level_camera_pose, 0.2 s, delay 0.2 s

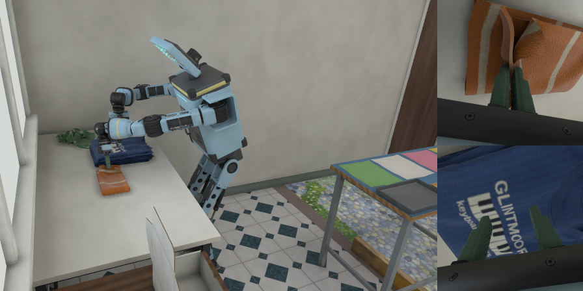R -561 825 2010, 0 100 0, 91 0 41, 50. L -548 910 1697, 17 93 -33, 42 -37 -83, 5. Base. Camera 1769, 2 40 91, 100 -6 0
R360706752500600500591500541050 L363727674517593467542463417005 B500500500

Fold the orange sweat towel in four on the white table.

L363728675517593466542462417000
